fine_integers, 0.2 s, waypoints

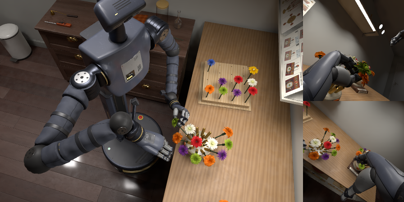R 442 -220 1240, 0 -1 -100, 87 49 0, 96, tips 15 -12 123, 21 106 124, 4 106 125, -13 107 122, -28 104 102. L 392 34 990, 48 -88 -4, -70 -35 -62, 3, tips 15 -36 124, 24 -55 125, 6 -55 124, -10 -43 56, -22 -42 51. Base. Camera 650 -461 2076, -36 40 -84, 75 66 -1
44202,-22034,124013,15779,27122,-83,9600,1496,-1206,12305,2110,10566,12424,396,10634,12532,-1253,10670,12162,-2814,10437,10222,39212,3400,98987,13404,-15930,19613,343,1482,-3648,12385,2371,-5515,12472,582,-5467,12429,-977,-4270,5566,-2223,-4218,5061,0,0,0

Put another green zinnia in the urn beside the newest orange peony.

44208,-21993,124019,15659,27198,-70,9600,1492,-1200,12307,2112,10562,12425,393,10631,12533,-1256,10666,12164,-2816,10434,10224,40092,3707,97792,13418,-15915,19612,0,1689,-4590,12095,2268,-5031,12299,553,-5168,12291,-986,-4287,5552,-2193,-4220,5053,9,5,8
